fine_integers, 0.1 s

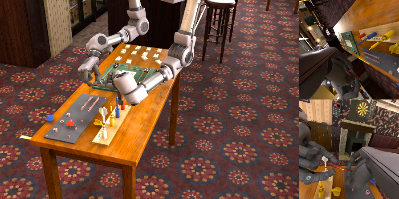R 432 -23 189, 15 46 -87, 98 4 19, 0, tips 15 37 109, 21 53 110, 5 45 62, -12 43 56, -28 40 51. L 412 24 207, 28 -90 -33, 95 20 26, 18, tips 15 -31 124, 22 -63 125, 5 -64 125, -11 -40 66, -27 -38 60. Base. Camera 1235 1061 940, -63 -58 -52, -69 73 2
43192,-2295,18861,-19286,-21031,-6762,0,1530,3708,10870,2141,5341,11007,500,4462,6245,-1180,4324,5623,-2768,3986,5105,41168,2402,20704,13705,14061,-6684,1766,1534,-3073,12411,2190,-6321,12507,500,-6359,12529,-1131,-4002,6560,-2704,-3759,5960,0,0,0

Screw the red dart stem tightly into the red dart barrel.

43160,-2301,18853,-19277,-21029,-6752,0,1896,5147,10134,2043,3861,9910,500,4464,6236,-1169,4329,5618,-2756,3993,5130,41059,2277,20599,10220,17012,-9936,1817,1532,-3024,12446,2189,-6346,12492,500,-6400,12530,-1135,-4000,6568,-2731,-3753,5970,27,-15,-3
